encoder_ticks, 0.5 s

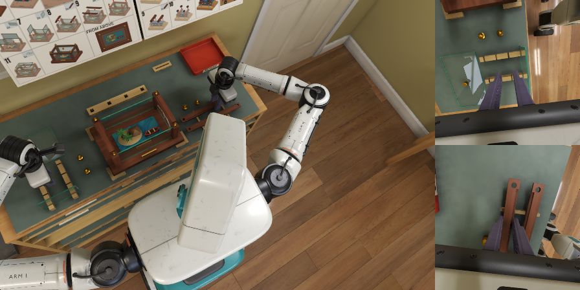R joints 94 60 -104 101 -89 79 126, 456 -322 42, 0 1 -100, -100 -8 0, 21. L joints 111 72 -102 117 -81 94 -41, 385 332 150, 0 0 -100, -100 -7 0, 26. Torso joints 384. Base. Camera -20 146 1237, 24 -30 -92, -45 -87 17
3123,2735,860,3200,1030,2948,3482,21,3307,2865,888,3382,1128,3117,1582,26,384,0,0,2048

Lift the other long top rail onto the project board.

3120,2732,858,3202,1023,2946,3487,36,3307,2865,888,3382,1128,3117,1581,26,384,0,0,2048
